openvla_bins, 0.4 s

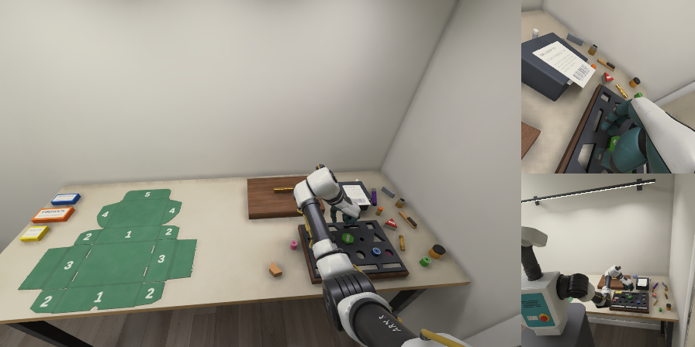R 291 167 773, 0 78 63, 100 1 -1, 28, tips 15 25 125, 24 68 125, 6 68 125, -10 40 66, -21 38 59. Base. Camera 706, 0 -77 -63

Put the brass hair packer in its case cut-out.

130 129 129 128 127 129 73 128 128 128 128 128 128 128 128 128 128 128 128 128 128 128 123 80 104
